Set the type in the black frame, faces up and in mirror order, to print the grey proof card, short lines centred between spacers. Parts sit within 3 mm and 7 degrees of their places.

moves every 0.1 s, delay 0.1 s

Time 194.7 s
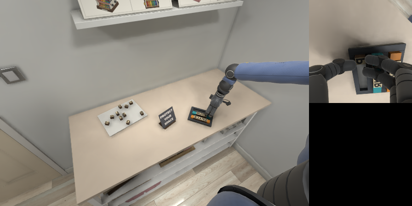C545 R599696421489599504447497416016t500479659i515519660m485515659e661557337

hold
Rt500503499i500495498
Rt500501499i500498499
Rt500499500i500501500m500501500
Rt500498500i500502500m500502500
Rt500496500i500504500m500504500
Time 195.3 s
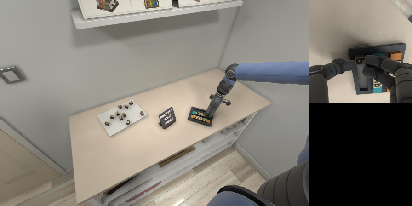C545 R599696421489599504447497416016t500479659i515519660m485515659e661557337

Rt500497500m500506501
hold
hold
hold
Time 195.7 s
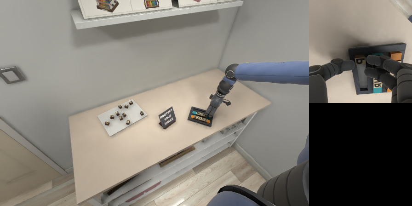C545 R599696421489599504447497416024t500476659i515522661m485520659e661557337

R499495499t500501500
R499492499
R499489498m500501501
R499485498
